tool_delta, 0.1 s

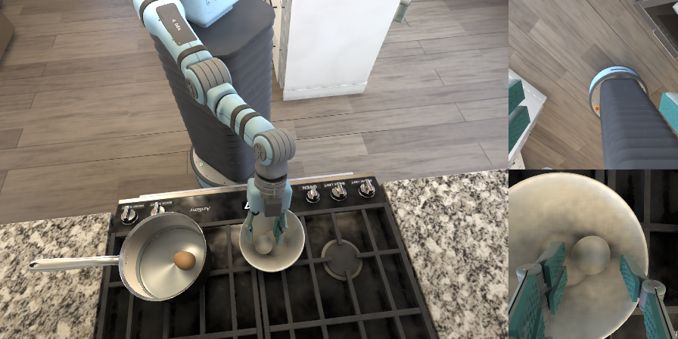R 5 641 185, -9 89 -44, -98 -16 -13, 54. L 394 458 730, 0 100 0, -63 0 -78, 120. Camera 905, -2 87 48, 100 3 0

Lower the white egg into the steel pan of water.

R498498515500500500500 L500499500
